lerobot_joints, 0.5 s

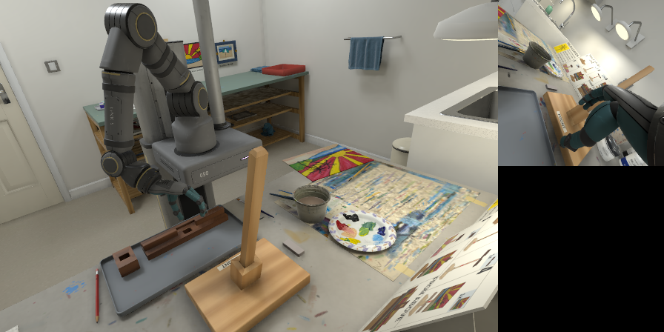R joints 54 31 -13 134 -106 -67 13, 298 -149 143, 30 19 -94, 75 56 35, 62, tips 12 2 104, 17 77 105, 4 77 105. Torso joints 585. Base. Camera 868 -339 551, -74 49 -45, 59 80 -10
{"j1.pos": 53.7, "j2.pos": 31.1, "j3.pos": -12.5, "j4.pos": 134.4, "j5.pos": -105.6, "j6.pos": -67.1, "j7.pos": 13.4, "grip.pos": 78, "thumb_x.pos": 12.3, "thumb_y.pos": 1.7, "thumb_z.pos": 104.2, "index_x.pos": 17.3, "index_y.pos": 76.7, "index_z.pos": 105.3, "middle_x.pos": 3.5, "middle_y.pos": 76.9, "middle_z.pos": 105.1, "t1.pos": 584.7, "forward.pos": 0.0, "left.pos": 0.0, "turn_left.pos": 0.0}

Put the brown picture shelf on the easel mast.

{"j1.pos": 55.7, "j2.pos": 37.7, "j3.pos": -17.6, "j4.pos": 133.0, "j5.pos": -108.8, "j6.pos": -67.4, "j7.pos": 29.5, "grip.pos": 78, "thumb_x.pos": 12.3, "thumb_y.pos": 1.5, "thumb_z.pos": 104.1, "index_x.pos": 17.3, "index_y.pos": 76.8, "index_z.pos": 105.3, "middle_x.pos": 3.6, "middle_y.pos": 76.8, "middle_z.pos": 105.2, "t1.pos": 584.7, "forward.pos": 0.0, "left.pos": 0.0, "turn_left.pos": 0.0}
